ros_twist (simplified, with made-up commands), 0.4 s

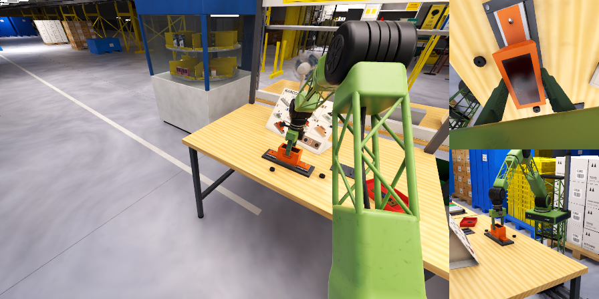R 900 187 81, 0 0 -100, 95 -30 0, 58. Base. Camera 22 226 666, 76 29 -58, 35 -93 0

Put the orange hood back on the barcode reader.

twist: {linear: {x: 0.000, y: 0.000, z: -0.004}, angular: {x: 0.00, y: 0.00, z: 0.00}}
gripper: {position: 0.072}
cmd_vel: {linear: {x: 0.000, y: 0.000}, angular: {z: 0.000}}
